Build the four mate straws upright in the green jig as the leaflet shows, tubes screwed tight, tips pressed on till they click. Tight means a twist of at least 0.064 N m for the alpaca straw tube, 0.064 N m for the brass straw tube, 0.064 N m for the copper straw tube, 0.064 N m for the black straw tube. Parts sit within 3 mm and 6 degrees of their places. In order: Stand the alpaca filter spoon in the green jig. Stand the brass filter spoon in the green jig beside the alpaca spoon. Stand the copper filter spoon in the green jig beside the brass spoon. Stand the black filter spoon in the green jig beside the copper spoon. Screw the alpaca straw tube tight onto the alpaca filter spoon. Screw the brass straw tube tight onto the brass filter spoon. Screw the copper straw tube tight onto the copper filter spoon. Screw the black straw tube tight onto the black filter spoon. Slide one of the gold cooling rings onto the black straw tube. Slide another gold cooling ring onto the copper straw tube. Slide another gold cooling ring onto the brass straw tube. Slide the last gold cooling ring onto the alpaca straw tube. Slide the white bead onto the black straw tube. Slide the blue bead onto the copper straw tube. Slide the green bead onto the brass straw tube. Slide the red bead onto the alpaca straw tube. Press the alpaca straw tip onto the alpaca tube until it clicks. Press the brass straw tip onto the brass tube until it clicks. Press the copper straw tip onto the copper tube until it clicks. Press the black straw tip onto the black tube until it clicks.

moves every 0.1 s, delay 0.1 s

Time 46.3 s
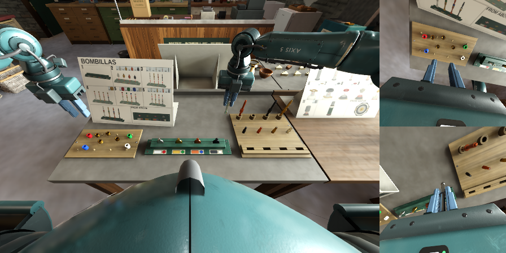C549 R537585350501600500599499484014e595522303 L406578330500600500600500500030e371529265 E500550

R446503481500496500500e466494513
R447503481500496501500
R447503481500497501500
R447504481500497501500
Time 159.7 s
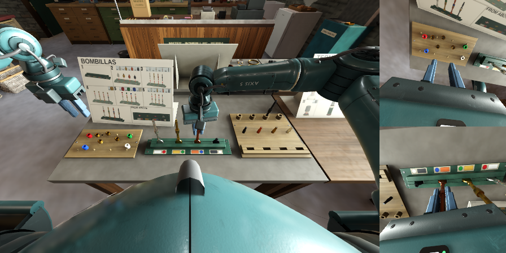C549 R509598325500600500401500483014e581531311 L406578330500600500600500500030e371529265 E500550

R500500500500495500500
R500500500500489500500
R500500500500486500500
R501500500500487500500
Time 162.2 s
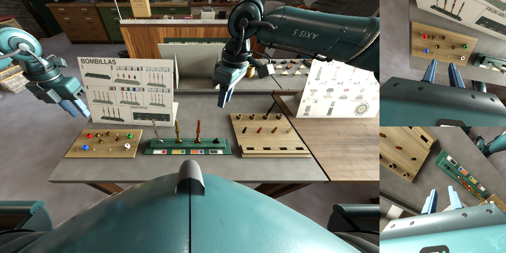C549 R532569336500600500443500418028e597521302 L406578330500600500600500500030e371529265 E500550

R552511524500464499500
R552512524500464500500
R552514524500464500500e519508485
R552515524500464500500
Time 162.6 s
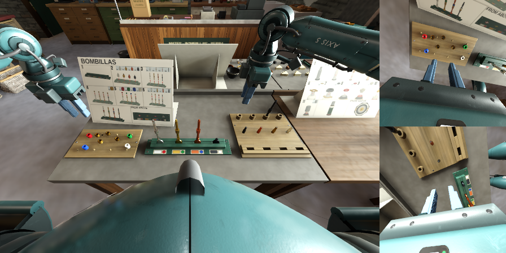C549 R551573344500600500484499401028e608527296 L406578330500600500600500500030e371529265 E500550

R551515524501464499500
R551516523501464499500
R551517523500464500500
R550517523500464500500
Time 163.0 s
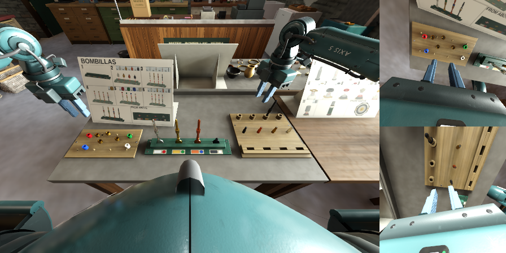C549 R575581355500600500540500408028e613530291 L406577330500600500600500500030e371529265 E500550

R550517523500464499500
R547517522500466499500
R538514517500472499500
R527511513501479499500
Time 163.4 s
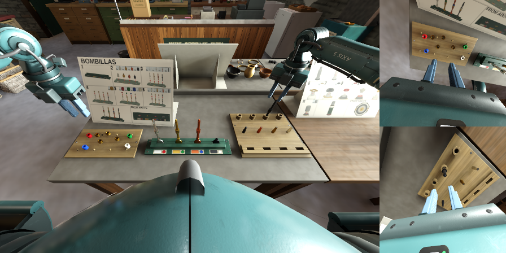C549 R596588364500600499578499438028e613534291 L406577330500600500600500500030e371529265 E500550

R513505507501489500500
R505502503500496500500
hold
hold
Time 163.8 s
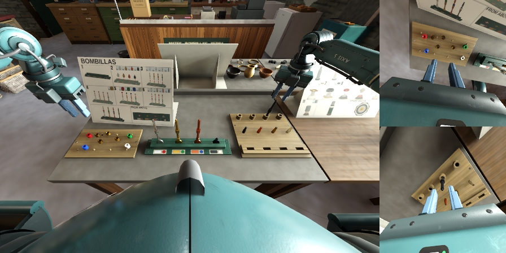C549 R601590366500600499586500450028e612535292 L406577330500600500600500500030e371529265 E500550

hold
R500505500
R500511500
R500518500
R500521500
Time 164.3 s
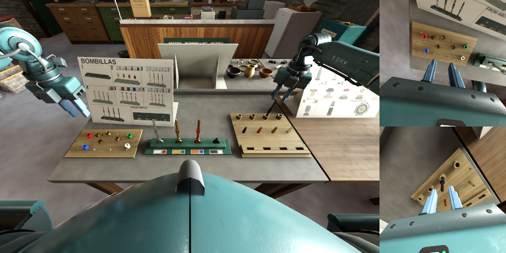C549 R601592366500600499586500450028e612536293 L406577330500600500600500500030e371529265 E500550

R500523500
R500523500
R500523500
R500522500
